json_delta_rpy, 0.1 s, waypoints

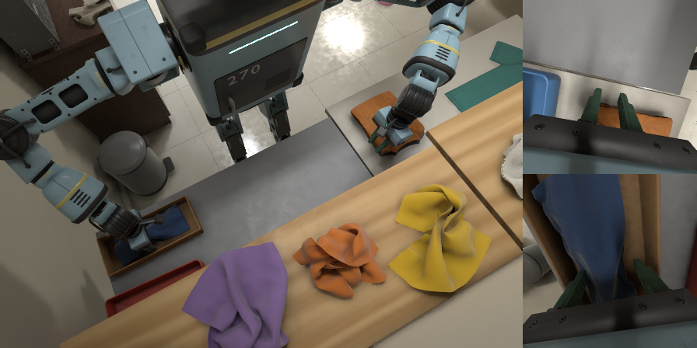R 233 -513 29, 0 -1 -100, 100 -1 0, 78. L 343 263 107, -1 -26 -97, -100 1 1, 28. Base. Camera 610 -234 1045, -35 13 -93, 47 88 -6

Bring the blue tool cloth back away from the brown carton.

{"right": {"position": {"x": -0.8, "y": -0.2, "z": -5.1}, "rotation": {"roll": -0.4, "pitch": 0.0, "yaw": 0.0}}, "left": {"position": {"x": -0.7, "y": -0.3, "z": -0.4}, "rotation": {"roll": 0.0, "pitch": -0.1, "yaw": 0.4}}, "base": {"forward": -0.4, "left": 0.0, "turn_left": 0.0}}
